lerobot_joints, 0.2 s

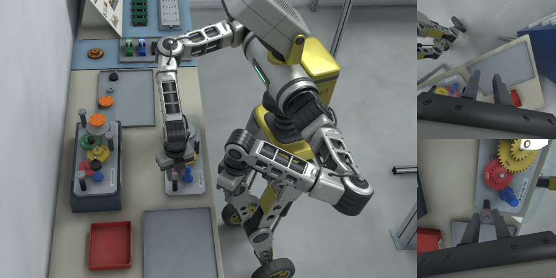R joints 90 -4 -103 76 -87 78 165, 418 89 946, 0 0 -100, -100 -8 0, 26. L joints 135 77 -116 122 -73 100 -9, 333 325 1122, 0 0 -100, 80 59 1, 26. Torso joints 466. Base. Camera 726 1016 2261, -27 -60 -76, -93 36 5
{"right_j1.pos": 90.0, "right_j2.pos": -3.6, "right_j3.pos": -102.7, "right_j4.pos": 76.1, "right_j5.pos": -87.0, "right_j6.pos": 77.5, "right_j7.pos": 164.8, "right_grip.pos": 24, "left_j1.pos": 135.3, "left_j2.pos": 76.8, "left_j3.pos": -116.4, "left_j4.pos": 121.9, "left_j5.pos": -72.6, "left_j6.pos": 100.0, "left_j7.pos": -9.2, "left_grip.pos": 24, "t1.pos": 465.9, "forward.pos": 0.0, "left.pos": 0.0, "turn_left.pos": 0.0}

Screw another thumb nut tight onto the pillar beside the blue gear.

{"right_j1.pos": 90.0, "right_j2.pos": -3.4, "right_j3.pos": -102.8, "right_j4.pos": 76.2, "right_j5.pos": -87.1, "right_j6.pos": 77.4, "right_j7.pos": 165.7, "right_grip.pos": 0, "left_j1.pos": 135.3, "left_j2.pos": 76.7, "left_j3.pos": -116.4, "left_j4.pos": 121.9, "left_j5.pos": -72.5, "left_j6.pos": 100.0, "left_j7.pos": -9.2, "left_grip.pos": 24, "t1.pos": 465.9, "forward.pos": -0.1, "left.pos": 0.0, "turn_left.pos": 0.0}
